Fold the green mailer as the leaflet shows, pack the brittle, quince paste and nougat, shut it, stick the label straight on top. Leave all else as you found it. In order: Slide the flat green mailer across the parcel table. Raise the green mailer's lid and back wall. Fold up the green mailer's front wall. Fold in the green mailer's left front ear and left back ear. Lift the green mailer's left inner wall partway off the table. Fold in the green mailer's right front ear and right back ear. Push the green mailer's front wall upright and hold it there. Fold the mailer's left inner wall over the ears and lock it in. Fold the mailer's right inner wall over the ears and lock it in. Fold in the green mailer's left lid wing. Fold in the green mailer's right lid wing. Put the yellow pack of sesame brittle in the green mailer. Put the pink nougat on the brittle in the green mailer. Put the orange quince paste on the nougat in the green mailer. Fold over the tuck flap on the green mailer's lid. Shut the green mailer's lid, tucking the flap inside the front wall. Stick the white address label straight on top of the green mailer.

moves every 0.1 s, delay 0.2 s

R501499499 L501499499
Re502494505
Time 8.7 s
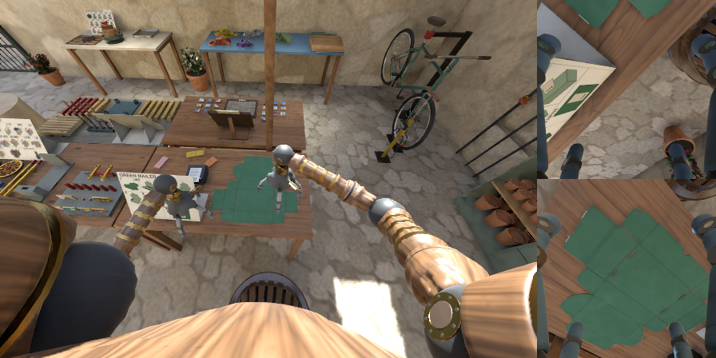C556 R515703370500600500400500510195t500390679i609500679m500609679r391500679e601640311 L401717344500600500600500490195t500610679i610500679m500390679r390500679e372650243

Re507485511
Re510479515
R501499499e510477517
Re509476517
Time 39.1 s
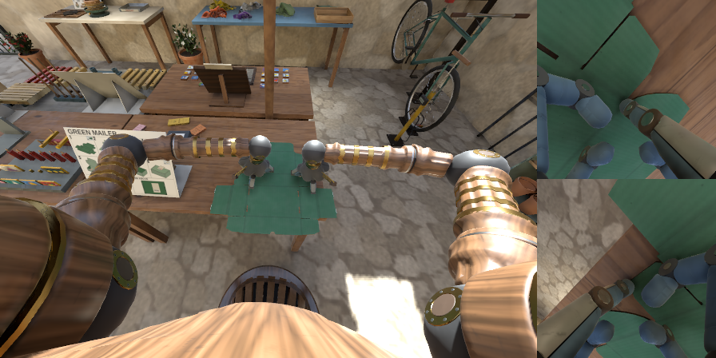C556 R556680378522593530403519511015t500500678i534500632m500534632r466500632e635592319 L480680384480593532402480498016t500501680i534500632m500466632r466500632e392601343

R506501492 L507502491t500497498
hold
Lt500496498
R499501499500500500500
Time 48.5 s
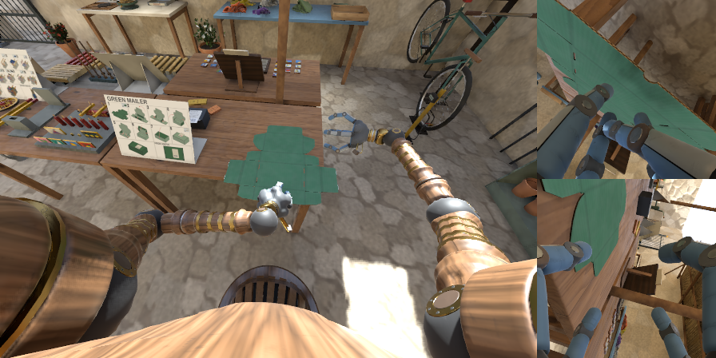C556 R579656432411522539507420560113t500432679i564500678m500564678r435500678e634622301 L512672349520567571482574435000t500473661i532495689m499465690r468497689e397650304

R498498500 L499500500
R497498500 L498500500
L498500500
hold
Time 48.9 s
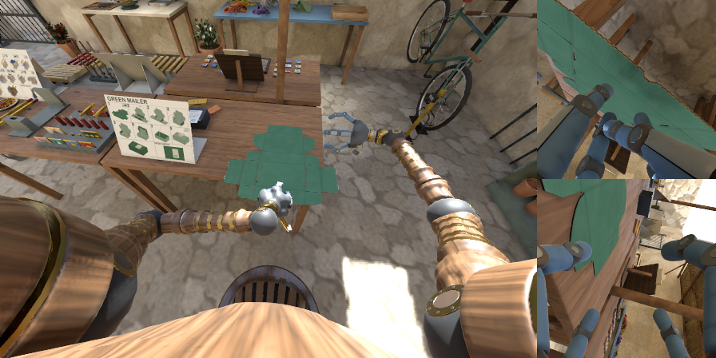C556 R579656432411522540507420560119t500430679i569500679m500569679r431500679e634622301 L512672349520567571482574435000t500473661i532495689m499465690r468497689e397650304

hold
R498502499t500502500i498500500m500498500r502500500 L500509498
R496505500t500504500i494500500m500494500r506500500 L500518497
R494506500t500502500i498500500m500498500r502500500 L499518497501500500500
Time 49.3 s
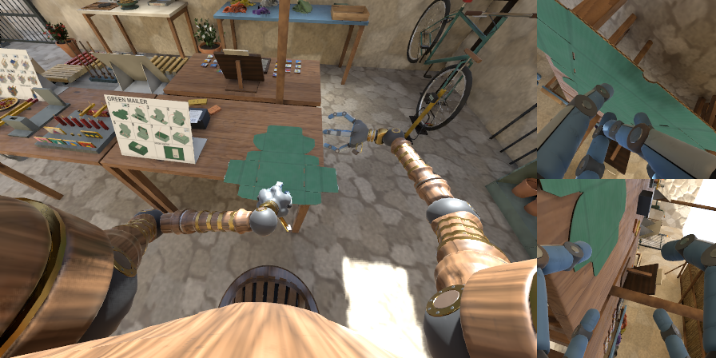C556 R578656432411522540507420560119t500430679i569500679m500569679r431500679e634622301 L512672349520567571482574435000t500473661i532495689m499465690r468497689e397650304

R494506500500500499500t500503500i496500500m500496500r504500500 L499514498
R495506499t500511499i486500498m500486498r515500498 L499510499
R496506499t500505500i495500500m500495500r505500500 L499509499r501500500
R495506500t500504500m500497500r503500500 L499509499
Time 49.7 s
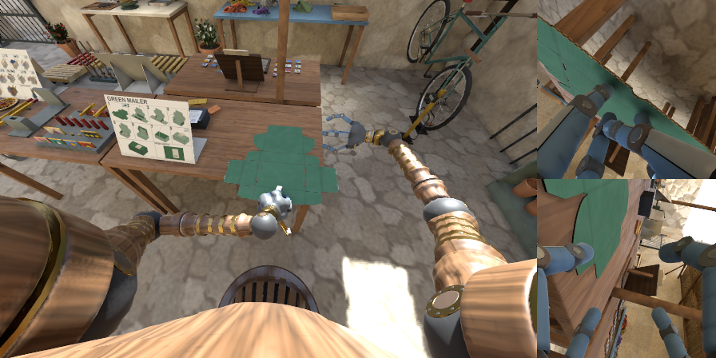C556 R577659433411522539506420560113t500433679i566500679m500566679r434500679e632623302 L512679348520567572482575436000t500473661i532495689m499465690r468496689e395650303

R495506500t500503500i496500500m500496500r504500500 L499508500r502502500
R495506500t500502501i499500501m500499501r501500501 Lr501503500
R493505500t500503500i495500500m500495500r505500500 L499501499
R485503502t500500501i501500501m500501501r499500501 Lr500504500
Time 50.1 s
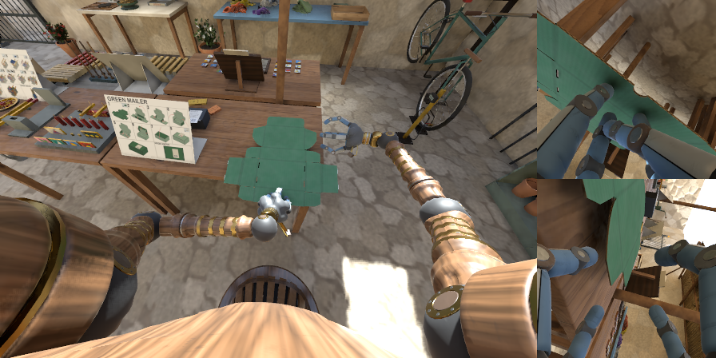C556 R575662433411523539506420560099t500440679i559500678m500559678r441500678e630625303 L512683348520567572482575436000t500473661i532495689m499465690r468494689e395650302

R477501505m500501500r499500500e492499508
R473499506
R473499506i501500500 Lr499504501
R473500506t500500499
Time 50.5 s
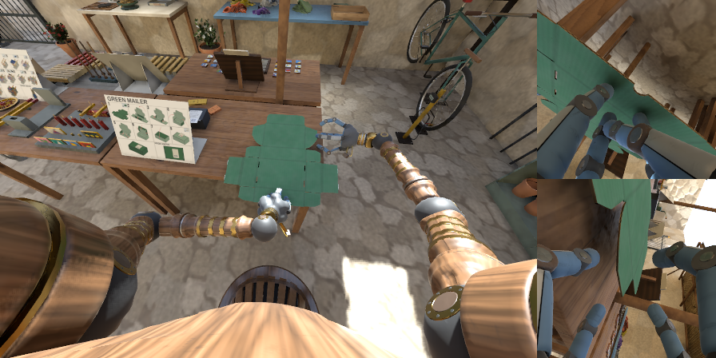C556 R569664434411523539506420560095t500442679i557500679m500556679r444500679e628626304 L512683348520567572481575436000t500473661i532495689m499465690r469495689e395650302

R473500506 Lr499504501
R472499506e489500510 Lr497503501
R475499505e491498510 L499498500r495503501
R485499503 L500488502501500499500r497503500
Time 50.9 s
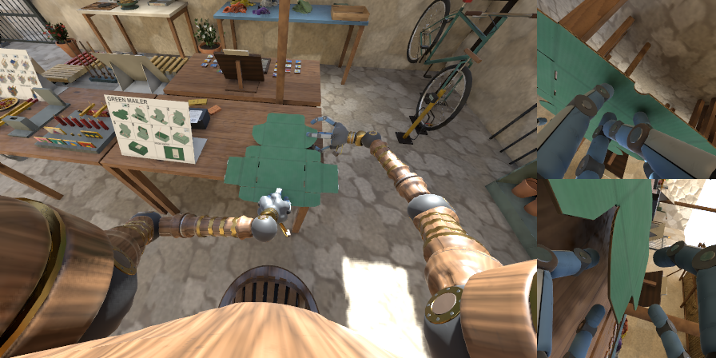C556 R557665438411523539506420560096t500442679i558500679m500557679r442500679e623627307 L512683348520567572481575436000t500473661i532495689m499465690r469496690e395650302

L500479506502500499500
R500499499 L500477512503500499500r499500500
L500479520505500499500r495498501e499493510
L499485532507500498500r495497501e496490511
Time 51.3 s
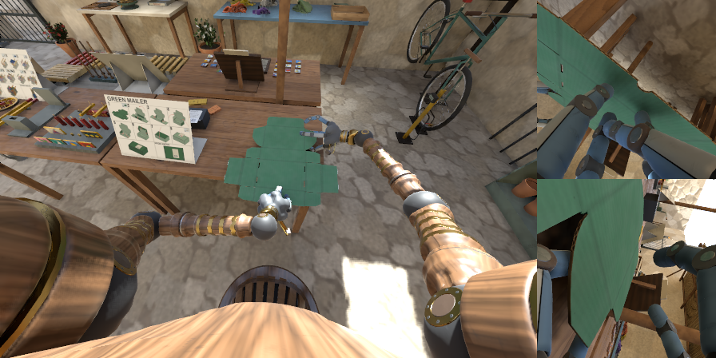C556 R551665439411523539506420560096t500442679i558500679m500558679r442500679e622627309 L512679350521566573482576437000t500473661i532495689m499465690r470499690e395650303

R499499499 L499492541508500497500e493490510
L499498539507500497500
L499502533506500498500
L499507521504500499500
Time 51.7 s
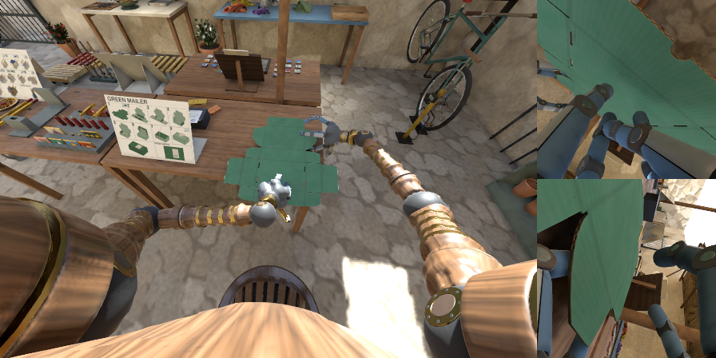C556 R551665439411523539506420560096t500442679i558500679m500558679r442500679e622627309 L512672363522558578484581444000t500473661i532495689m499465690r471497690e394647307

L500511511503501499500
L500513504
L499514502
L499513499
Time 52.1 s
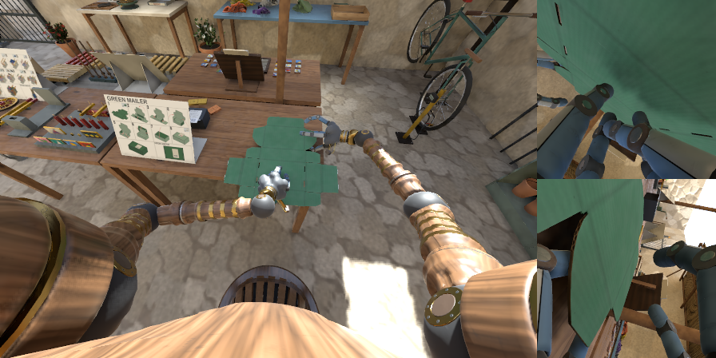C556 R551665439411523540506420560096t500442679i558500679m500558679r442500679e622627309 L512675374523553582485585449000t500473661i532495689m499465690r471497690e392645308

L500512497r499500500
L500512496r497503501
R499498498501500500500 L499512496499500500500r496506501e500500500
R497492491506497500500t500502500 L499510497r496507501
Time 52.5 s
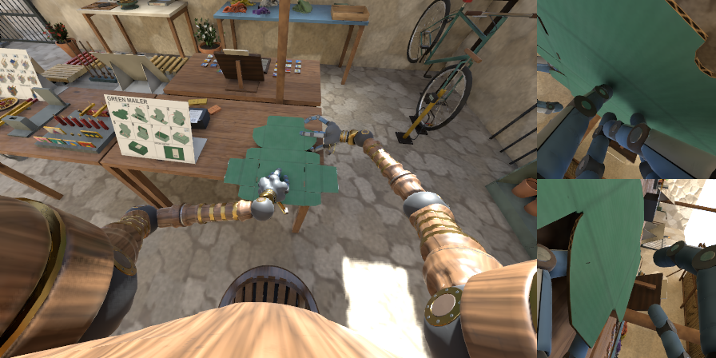C556 R551665439411523540506420560097t500441679i558500679m500558679r442500679e622627309 L512680374523552582485585450000t500473661i531492689m499465690r471491689e392646306

R495485484512493499500 Li501506501r496510501
R493483480515492499500 Li502508501r495512501
R493484478515491499500 Li502510501r495513501
R494486477515491499500t500501501 L500505499i502511501r494514501
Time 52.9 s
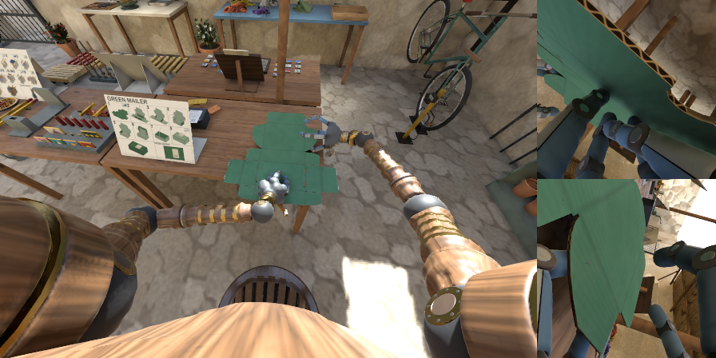C556 R550662436409520537503414552096t500442679i558500679m500558679r442500679e622629307 L512682374524551583486586451000t500473661i531486688m499465690r470486689e392646306

R494487478515492498500e503503493 Li502512501r494516500
R494489477514492497500 Li502513502r493517500
R495489477514492497500t500501500 Li502514502r491519500
R495491478514491497500 Li502515501r492521499
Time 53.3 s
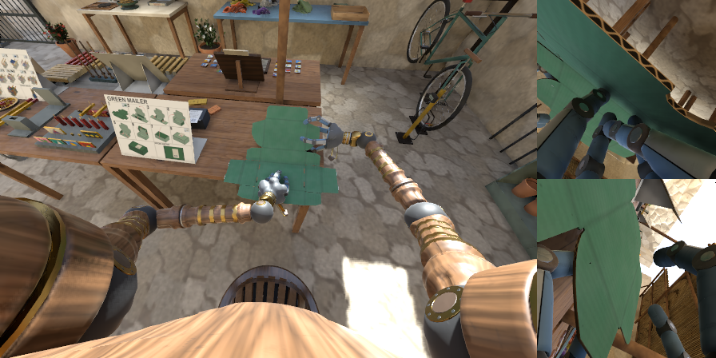C556 R547656427406514530495404529096t500442679i558500679m500558679r442500679e624632302 L512682374524551583486586451000t500473661i531487689m499465690r470487689e391646306

R495492478514491496500 Li500516500r495519499
R495493478514492496500t500500499e504501495 Li499516500r493519500
R496493478514493496500e505502493 Li505517501r496520501
R496495477515493496500e504504492 Li505518501r497521502
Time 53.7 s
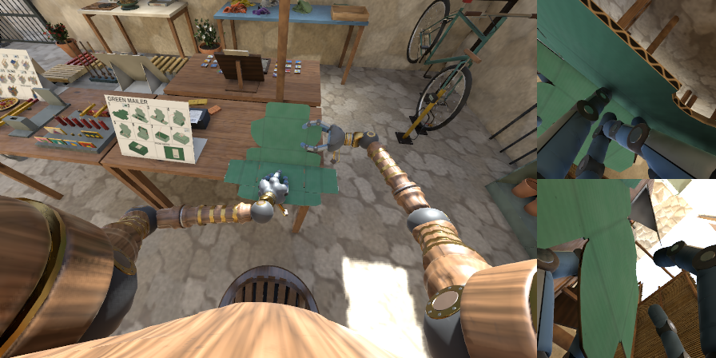C556 R545652417403514521487401505095t500443680i558500679m500558679r442500679e625634299 L512682374524551583486586451000t500473661i530489689m499465690r465490687e391646306

R496496477515493496500 Li506519501r498522502
R497497476515493496500 Li505520501r498523502
R497498476515494497500 Li505521501r497524501
R497500476515495497500e502508486 Lr498525501
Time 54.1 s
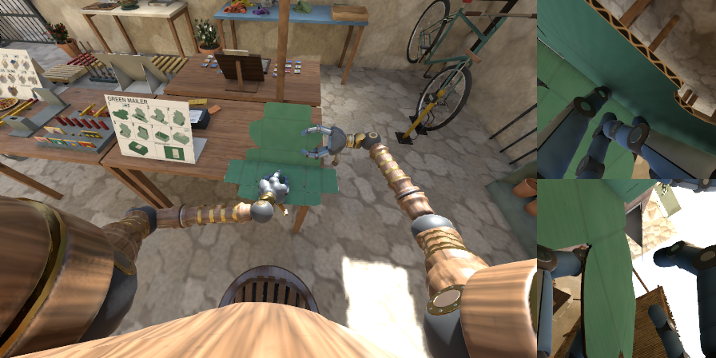C556 R544650407402515515482404480096t500442679i558500679m500558679r442500679e627636294 L512681374524550583486586452000t500473661i531491689m499465690r466492687e391646306

R496501476516495496500 Li504521501r498526500
R497502477516495495500 Li504521501
R497504477515495495500 Li504521500r498526500
R497505478514495494500 Li506522500r498527500
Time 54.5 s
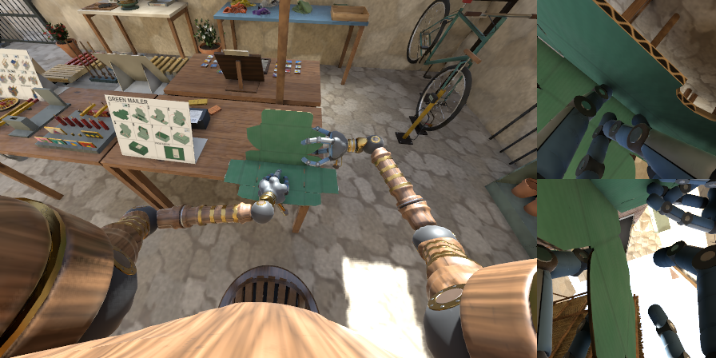C556 R543650397402518511479413455095t500443679i558500679m500558679r442500679e628641286 L512681375523550583486587452000t500473661i532492689m499465690r468493688e392646306

R497506478514496494500e503506485 Li504522500
R497508479515495493500e504504486 Li504522500r498528500
R498509480514495492500e503504488 Lr496528500
R498510481513494492500e502503489 Li504522500r494529500
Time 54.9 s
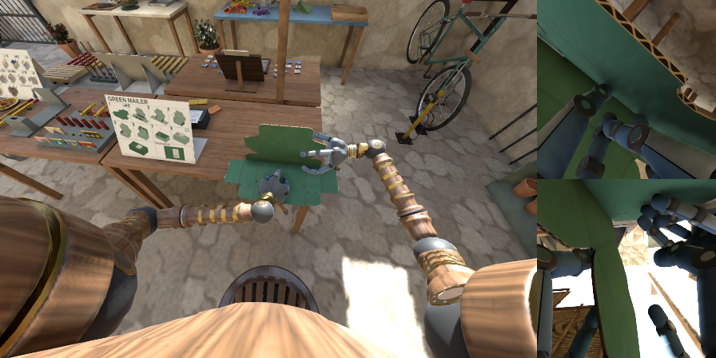C556 R542652388403524510476429434095t500443679i558500679m500558679r442500679e629645278 L512681375523550584486587452000t500473661i533493689m499465690r469494689e392647307

R498511482513494492500e502502491 Li504522500
R498511483514493491500 Lr493529499
R499511483514493491500t500499500 Li504522500r493530499
R499512483513494491500 Lr492530499
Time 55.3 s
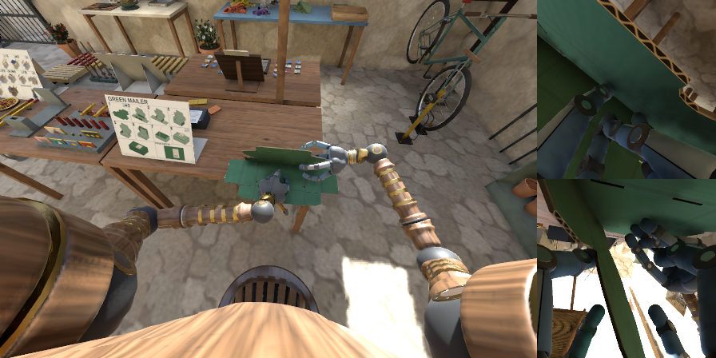C556 R541657379406533509475448418095t500443679i558500679m500558679r442500679e629647272 L512681375523550584486587452000t500473661i532494689m499465690r470494690e392647307

R499511484512494492500
R499506490507496495500t500501500 Li504522500r491530499
R499502496 Lr491531499
Rt500504500 Li505523500r490531499
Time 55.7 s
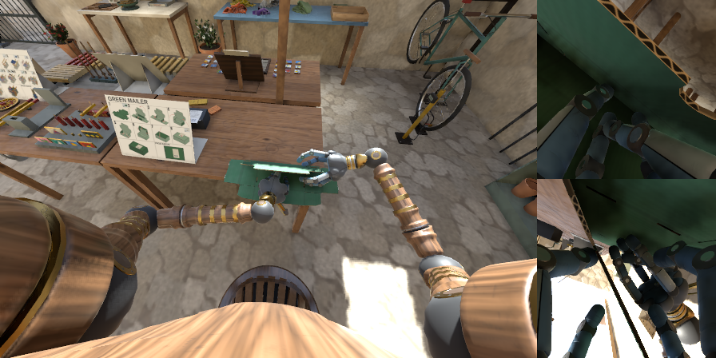C556 R541663372410543508478471407098t500440679i558500679m500558679r442500679e630649267 L512681375524549584486587453000t500473661i532494689m499465690r470495690e392646307

hold
Rt500505499 Lr489531498
Lr489531498
Rt500505499 Lr488531498
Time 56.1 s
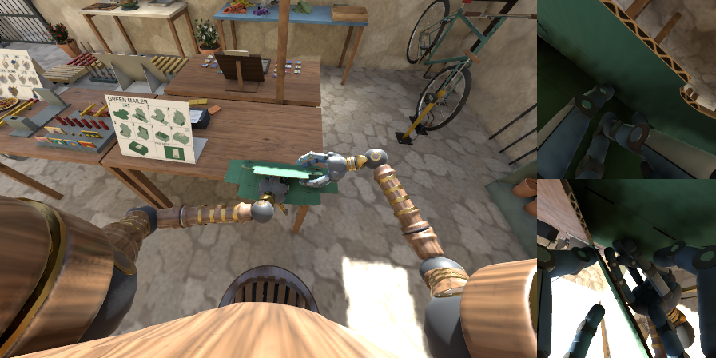C556 R541663372411544508478473406098t500440679i558500679m500558679r442500679e630649266 L512680375524549584486587453000t500473661i532495689m499465690r470495690e392646307

Rt500505499 Lr488531498
Rt500505499 Lr487531497
Rt500506499 Lr486532497
Lr485532497
Lr485532498
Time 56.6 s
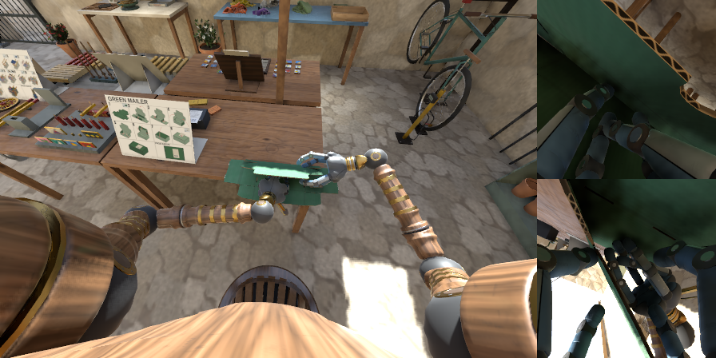C556 R541663372411544508478473406097t500441679i558500679m500558679r442500679e630649266 L512680375524549584486587453000t500473661i532495689m499465690r469496690e392646307

Lr488532498
Li506521501r490532499
Rt500505499
Lr491532500
Rt500506499 Li508521501r492532500
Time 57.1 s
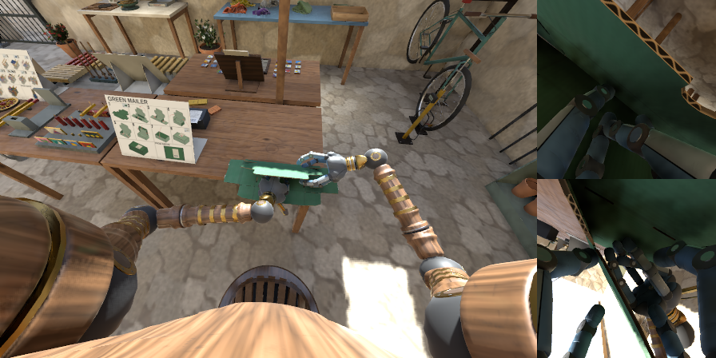C556 R541663372411544508478473406096t500442679i558500679m500558679r442500679e630649266 L512680375524549584486587453000t500473661i531495689m499465690r465496687e392646307

hold
hold
Rt500505499 Li510521501r483533500
R498499499499500500500 Li509521501r491533500
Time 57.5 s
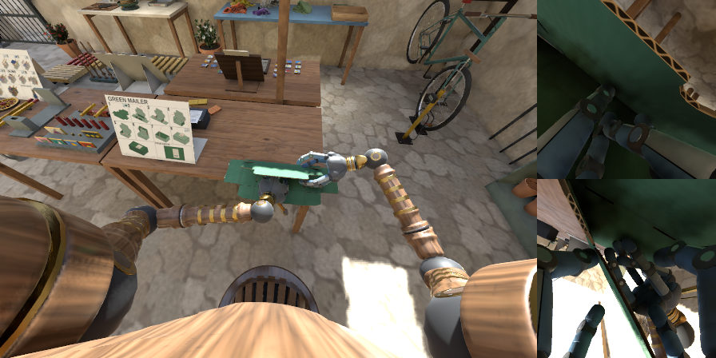C556 R541663372411544508478473406095t500443679i558500679m500558679r442500679e630649266 L512680375524549584486587453000t500473661i531495690m499465690r467496688e392646307

Li510521501r484533500
Li511521501r486533500
Rt500504499 L499512498i510520501r490533499
Li511520501r490533499
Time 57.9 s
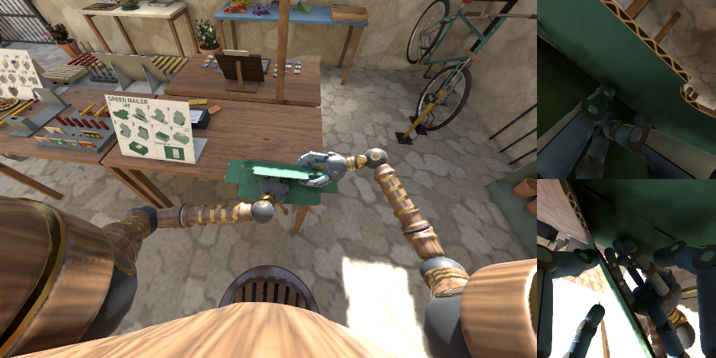C556 R541663372411544508478473406095t500443679i558500679m500558679r442500679e630649267 L512680375523549584486587453000t500473661i531495690m499465690r467496689e392646307

Li512520501
Rt500503499 Lr491533499
Li510520500r492533499
Li511520500r493533499
Rt500503500 Li509520500r491533499
Li511519500r491534498
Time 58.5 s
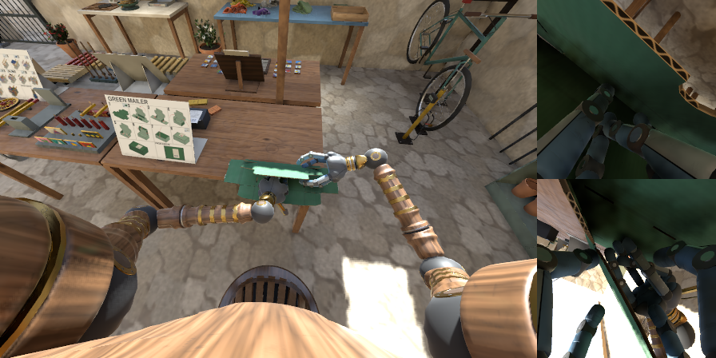C556 R541663372411544508478473406095t500443678i558500679m500558679r442500679e630649267 L512680375523549584486587453000t500473661i532495690m499465690r469496689e392646307

Rt500503500 Li512519500r489534498
R499499501498501501500 Li512519500
R499494507493503504500e502496508 Li513519500r489534498
R500489514487505507500t500502500 Li513518499
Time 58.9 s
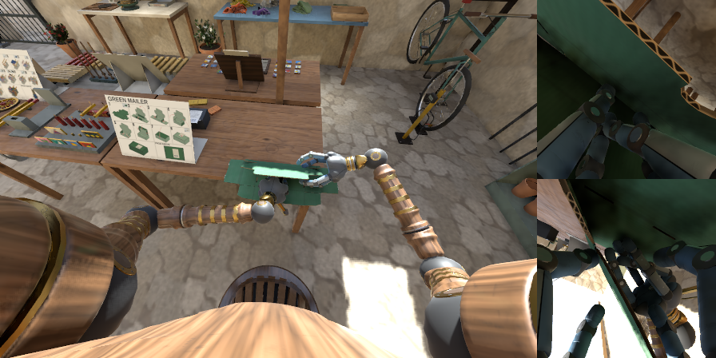C556 R541663372411544508478473406095t500443679i558500679m500558679r442500679e630649267 L512680375523549584486587453000t500473661i530496690m499465690r469496690e392646307

R501487518485507509500 Li515518500
R500487518485507510500t500499500 Li517518500r488534498
R500487518484507510500 Li517518500
R501488518484507509500t500498500e499495514 Li513518500
